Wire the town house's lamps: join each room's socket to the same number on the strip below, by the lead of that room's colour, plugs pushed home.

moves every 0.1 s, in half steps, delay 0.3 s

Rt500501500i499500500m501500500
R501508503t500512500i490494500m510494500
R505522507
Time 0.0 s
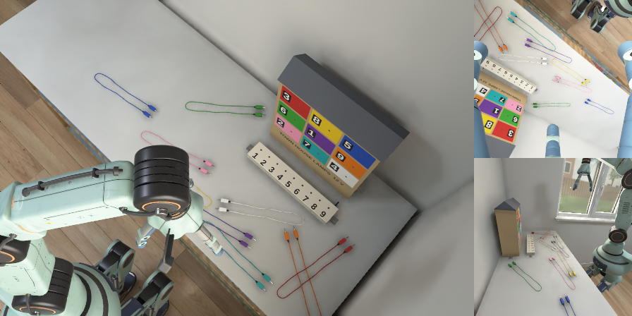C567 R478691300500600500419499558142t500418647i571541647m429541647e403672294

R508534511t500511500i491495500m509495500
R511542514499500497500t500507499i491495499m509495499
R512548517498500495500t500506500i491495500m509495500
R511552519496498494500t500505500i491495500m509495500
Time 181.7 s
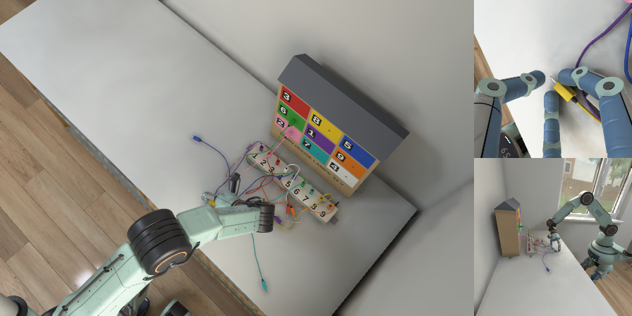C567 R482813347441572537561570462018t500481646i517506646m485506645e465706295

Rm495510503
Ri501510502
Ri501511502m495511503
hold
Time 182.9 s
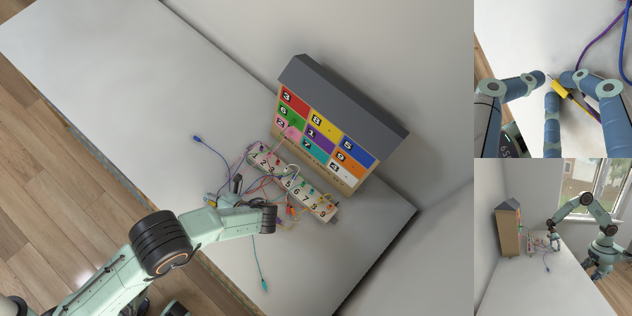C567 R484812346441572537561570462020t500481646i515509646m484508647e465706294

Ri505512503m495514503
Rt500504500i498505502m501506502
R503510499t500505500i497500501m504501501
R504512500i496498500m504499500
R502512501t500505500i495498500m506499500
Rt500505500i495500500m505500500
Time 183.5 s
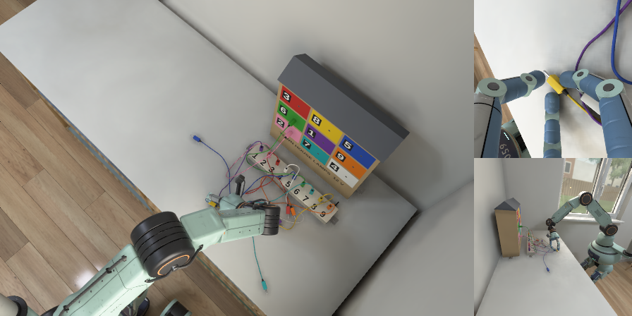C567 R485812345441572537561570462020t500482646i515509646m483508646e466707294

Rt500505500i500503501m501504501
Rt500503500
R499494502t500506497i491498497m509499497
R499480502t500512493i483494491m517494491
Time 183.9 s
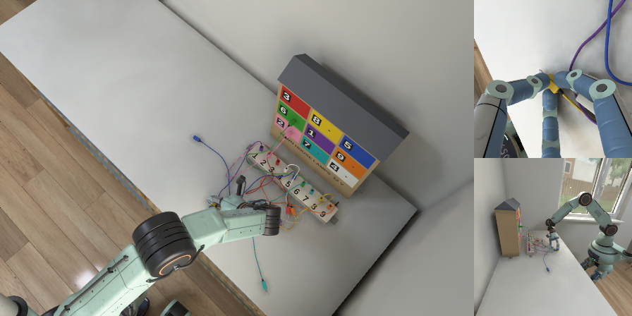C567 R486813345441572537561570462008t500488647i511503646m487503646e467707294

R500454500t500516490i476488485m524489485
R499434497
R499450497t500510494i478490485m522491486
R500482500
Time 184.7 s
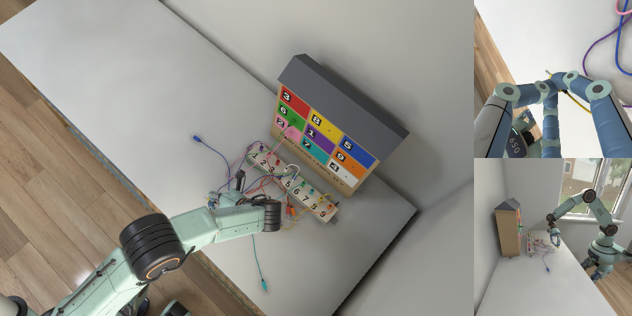C567 R485802345441572537561569462000t500499642i509501645m490502645e462701291

R507472495503504495500t500497504
R516440486505510487500t500499500i491498496m508498497
R528424467506524479500t500500499i492498497m507497498
R533430456505532478500
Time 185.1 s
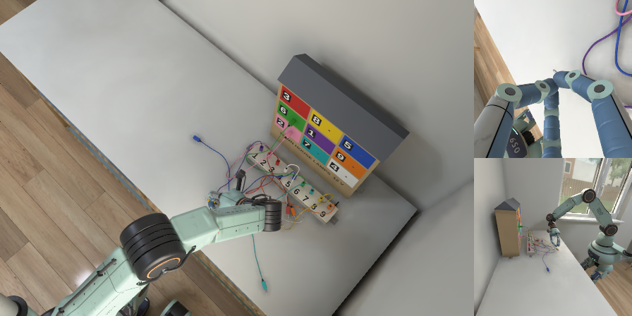C567 R486802345441572537561569462002t500498644i511503647m488505646e462701291

R521460472502522487500
hold
hold
hold
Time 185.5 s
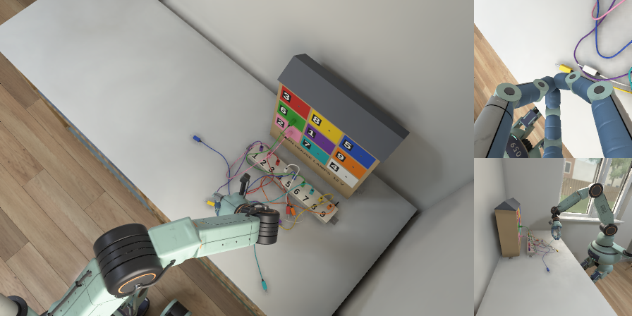C567 R492788339458577548563563454000t500495645i509504647m491505646e452689282

hold
hold
hold
hold
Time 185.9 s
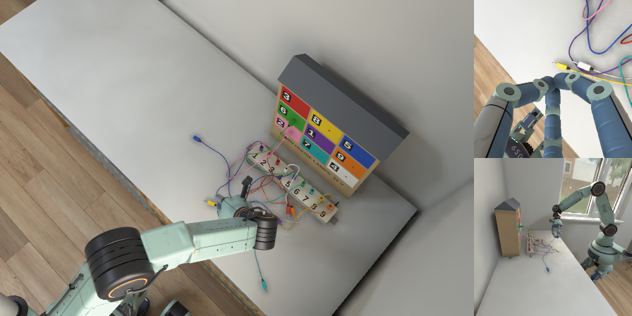C567 R493787338461578549563562452000t500495645i509504647m491505646e450687281

R508534506498480508500t500500499i495499498m503499498
R513568514494460517500t500495501i500501499m499501499
R518584518492452521500t500489501i505504500m494504500
R514576516493454519500t500487502i507506500m492505501
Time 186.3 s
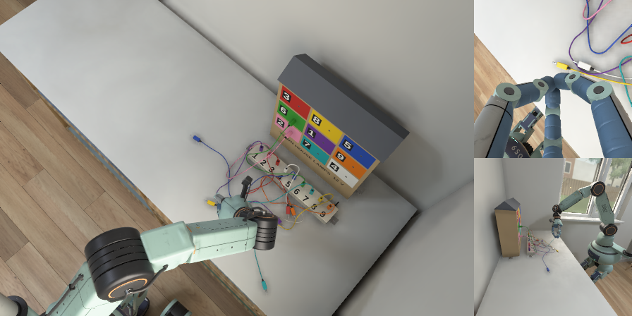C567 R492787338461578549563562452000t500495645i509504647m491505646e450687281

R507546508497472510500t500490501m493504501
hold
Ri502501500
R498500499500500500500
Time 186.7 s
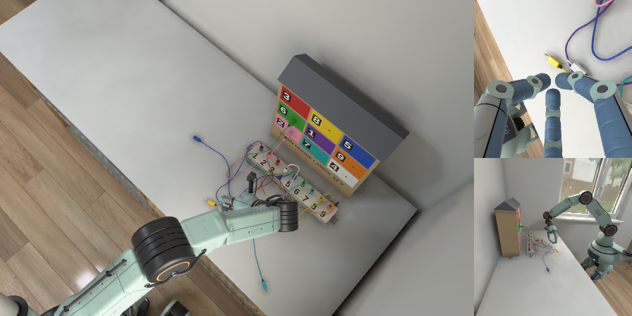C567 R495802341438573529566569470012t500486646i512507646m488507646e468708292

R500500500
hold
R495502502
R464518513500502500500
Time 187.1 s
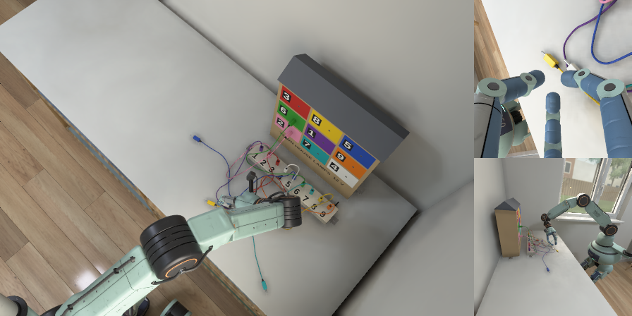C567 R495804341436572526567570473022t500481647i516510647m484509647e470710293

R435534523
R440538521500502500500
R467532512
R488526505
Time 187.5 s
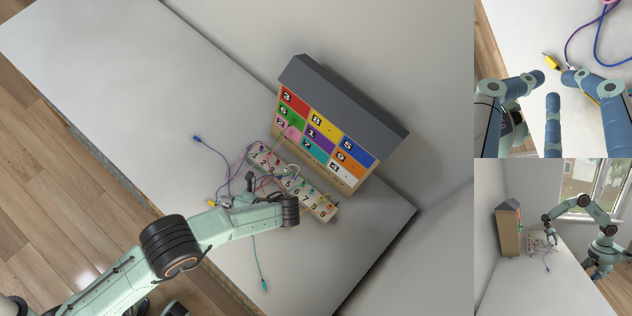C567 R492805342436572526566570473022t500481647i516510647m484510647e469709294

R497520501
R504512500
R506508501i501504501m499504501
Ri501506502
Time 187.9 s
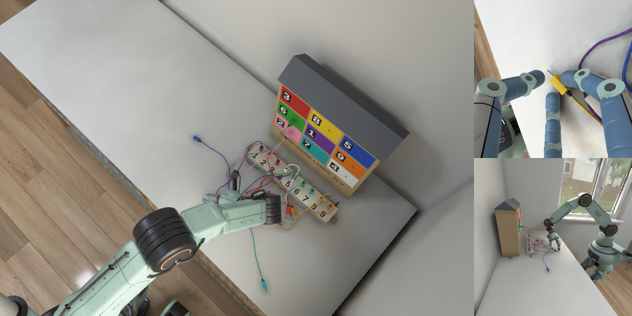C567 R483812345436572527566570472021t500481647i516508646m484508646e466709297

Ri502507502m499506502
Ri502508503m499507503
Ri503509503m499508503
Rt500506500i498504503m504505502
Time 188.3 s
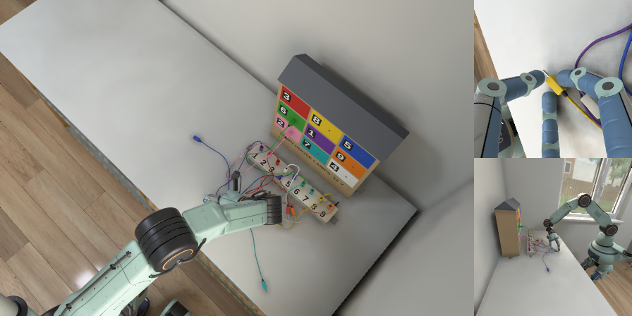C567 R484813345436572527566570472019t500481647i515505645m483504646e467710297

R504510500i497502502m505503501
R503514499t500506500i496502501m506502501
Rt500506500i495502501m506502501
R500510500t500501500i494503501m505503501
Rt500504498i495504499m505504499
R499508502t500508496i491501497m509501497
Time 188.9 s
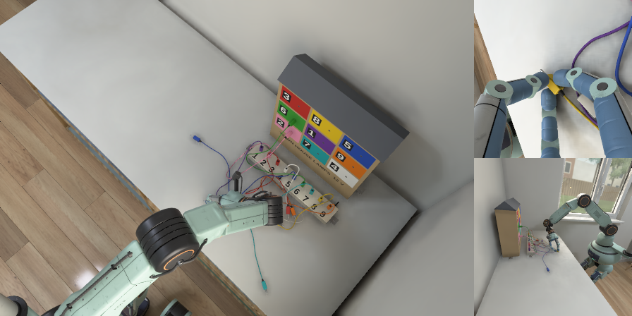C567 R484814345436572527566570472010t500486647i513501646m487501646e468711297

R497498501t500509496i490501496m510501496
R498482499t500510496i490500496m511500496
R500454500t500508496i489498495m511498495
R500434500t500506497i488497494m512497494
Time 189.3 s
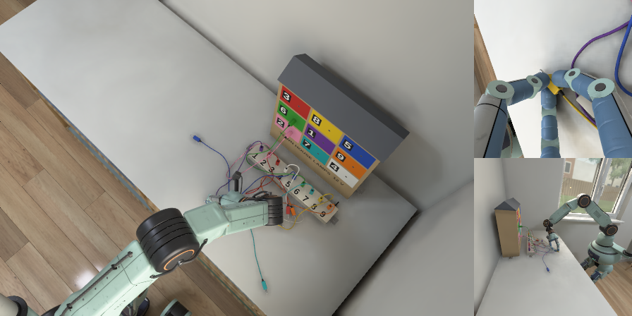C567 R484814345436572527566570472007t500488647i512501646m489501646e468711297

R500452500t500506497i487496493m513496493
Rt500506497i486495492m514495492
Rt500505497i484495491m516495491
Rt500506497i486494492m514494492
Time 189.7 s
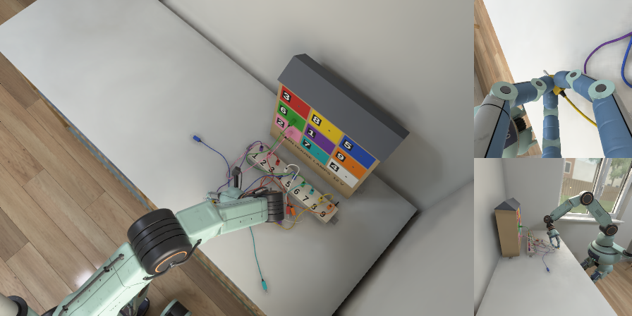C567 R484804345436572527566569472003t500494644i511503646m489503646e464706295

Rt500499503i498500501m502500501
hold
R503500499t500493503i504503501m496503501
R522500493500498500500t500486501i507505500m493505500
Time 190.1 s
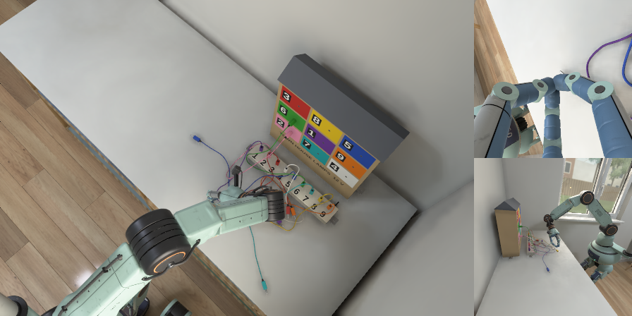C567 R484803345436572527566570472000t500496644i508504646m492504646e464705294

R544502484500494500500m493505499
R556504482500492500500
R556504482500492500500
R539504486
hold
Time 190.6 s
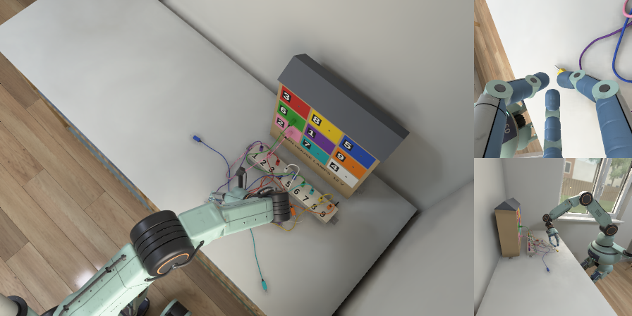C567 R489803343435572526567570473016t500484647i514508647m486508647e467707294

hold
hold
R473508509
R446516518
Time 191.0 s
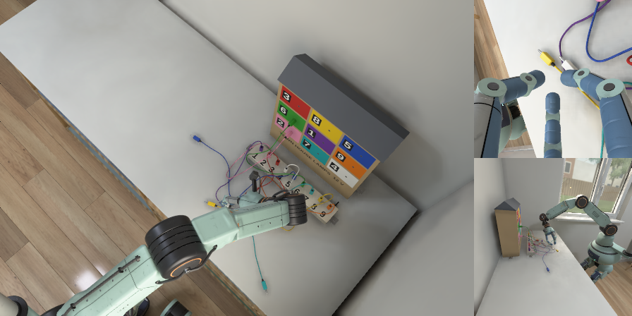C567 R497804341434572523568570476022t500481647i516509647m483509646e472713294

R435518521
R442520517
R462526512
R484530505
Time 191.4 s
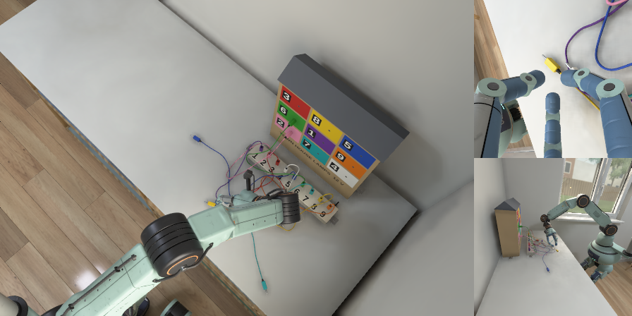C567 R491806342434572523568570476022t500481647i516509647m483509646e469711295

R496524500
R498514495
R495506484i500501500
R494504477i500503500m499502501
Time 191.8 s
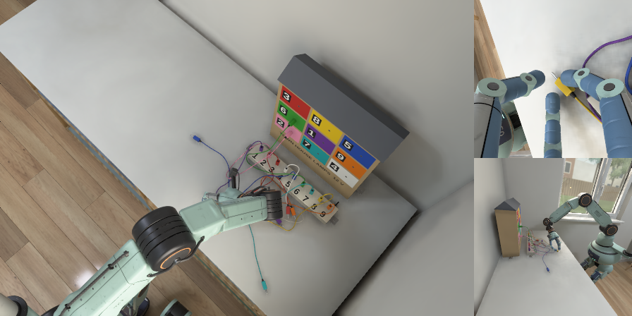C567 R483811345434572523568570476022t500481647i516509647m483509646e466709297

R505498482
R516496490i500505500m498503502
R510502498m498503502
R499508502m499502501
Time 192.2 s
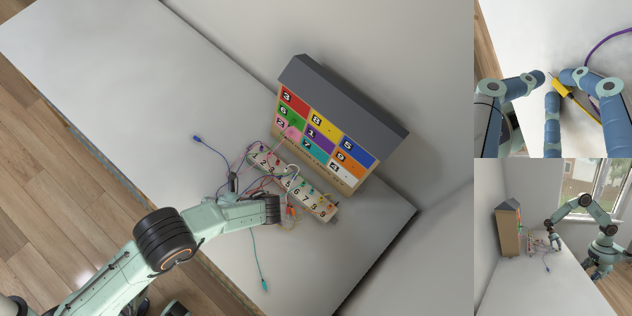C567 R482813342435572524568570476020t500481647i517506646m485507645e466709296

R495508502i500503501
hold
Ri501504502m498504502
Rm498505502
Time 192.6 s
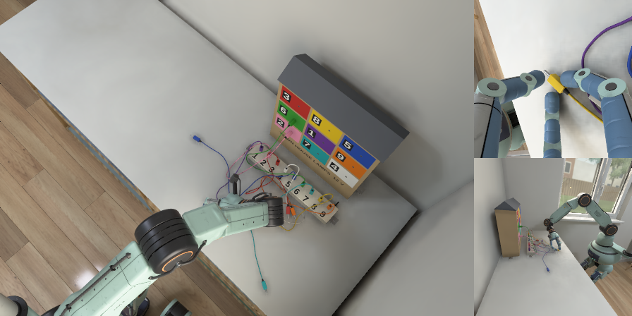C567 R484813341435572523568570476021t500481647i516509645m484508646e467709296

R497506501i502504503
R499504502500494500500i502505503m498506502
R504500502500488500500
R504504502500490500500m498506502
R502508501i503505502
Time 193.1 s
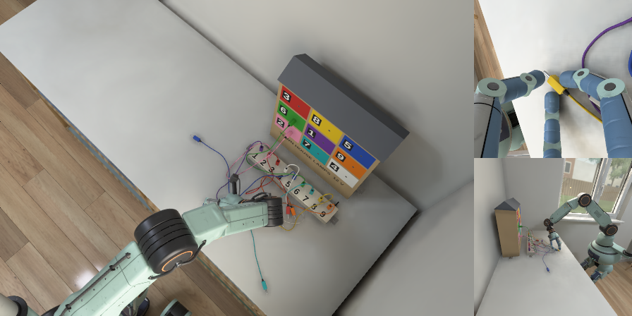C567 R484813341435572523568569476020t500481647i515508646m484507646e467709296

R500508500500498500500i504505502m498506501
Ri504506502m498507501
Ri504507502
Ri505507502m498508502
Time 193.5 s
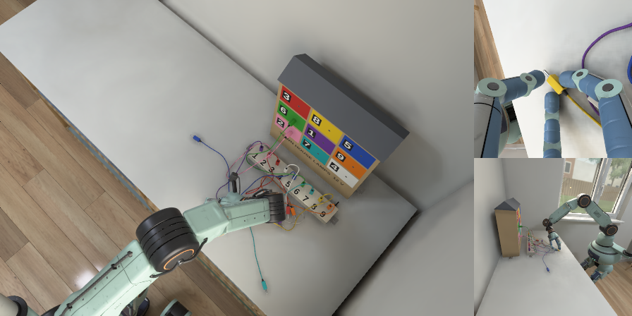C567 R484812342433572520569570480020t500481647i515508646m484508647e468711297

Rt500505500i498502502m503503502
R500510500i497500501m503501501
R500516500t500505500i496499501m504500501
R499514502t500505500i495499500m505500500
Rt500505500i495501501m505502501
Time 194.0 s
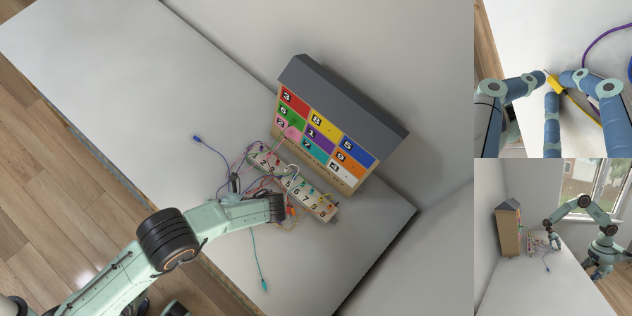C567 R484813341433572519569570481018t500483647i515507646m484507646e468711297

Rt500505500i500504501m500505501
Rt500503498i496502499m505502499
R497498501t500509494i488497493m513498493
R497484501t500515491i480493488m520493488
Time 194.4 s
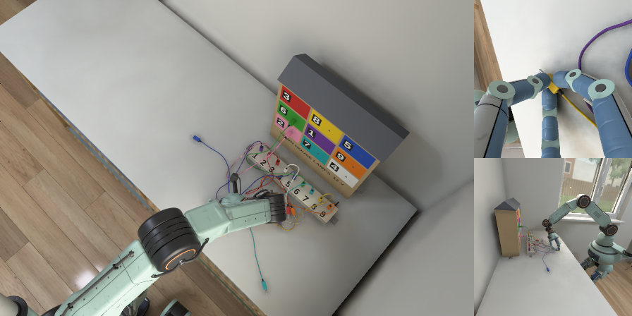C567 R485814341433572519569570481008t500488647i511502646m487502646e468712297

R497456501t500514492i478490486m522491486
R498432499t500509495i478490485m522491486
R500448500t500507496
Ri478491485
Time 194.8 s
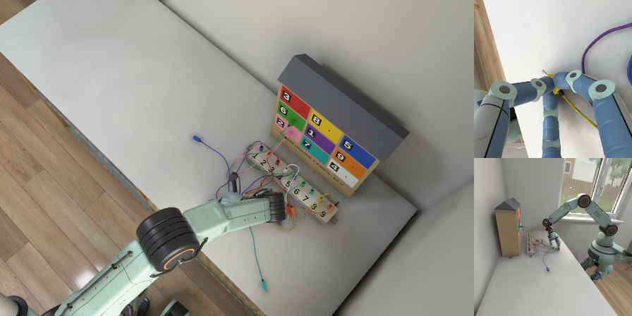C567 R484811342433572519569570480002t500495643i510503645m489503645e468711297

hold
Ri477492485m522492486
Rt500506497
R501498498
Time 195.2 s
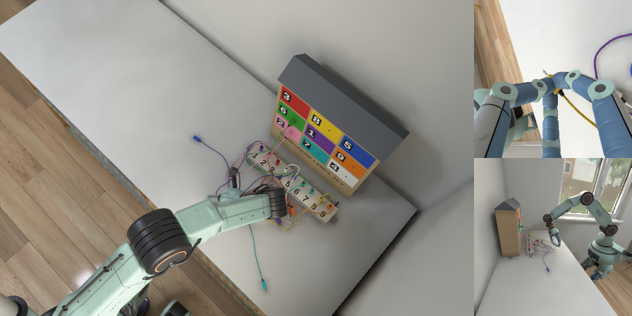C567 R484803342433572519569569481002t500495643i510502645m489502645e464706295

R507474495503504495500
R514444489506510488500
R527426473508524479500i476493484m523492485
R539424459508538475500
R546426449510546471500
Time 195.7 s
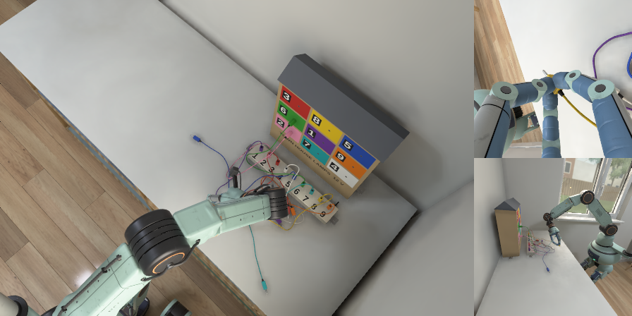C567 R486799341436574522571568480002t500495644i510502645m489502645e463704294

R548432446509550469500
R545440447506550470500
R545444451506550470500t500505497m524493485
R546444454507552468500
